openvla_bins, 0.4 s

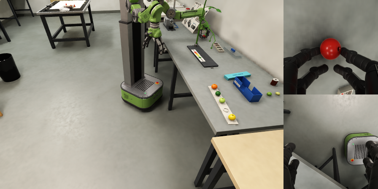R 84 -318 1147, 1 77 64, -77 -40 50, 126, tips 18 -74 147, 18 74 147, -18 74 147, -18 -74 147. L 683 -628 1777, 35 77 53, 94 -29 -19, 33, tips 18 23 147, 18 -25 147, -18 -12 144, -18 14 144. Base. Camera 1456, -1 -77 -63

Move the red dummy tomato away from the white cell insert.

128 128 128 128 128 128 255 128 128 128 128 128 128 128 128 128 128 128 128 128 128 128 128 128 128 76 128 133 129 128 121 129 128 126 128 128 130 128 128 128 128
